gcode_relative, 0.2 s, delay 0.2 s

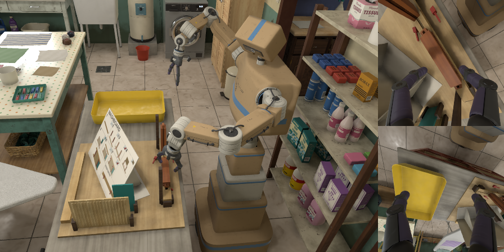R 422 -297 298, 19 6 -98, -26 97 0, 126, tips 0 -74 146, 0 74 147. L 492 274 136, 16 -29 -94, -82 50 -29, 66, tips 0 46 146, 0 -36 147. Base. Camera 558 1317 1173, -12 -79 -61, -99 12 4

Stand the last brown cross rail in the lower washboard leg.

T1 G91 G1 X-0.1 Y-0.3 Z0.0
T2 G91 G1 X3.3 Y-0.8 Z-1.8 A-1.6 B6.5 C8.5 S44.5
T2 M100 (thumb) 0.0 -5.5 -1.0
T2 M100 (index) 0.0 13.0 -3.0
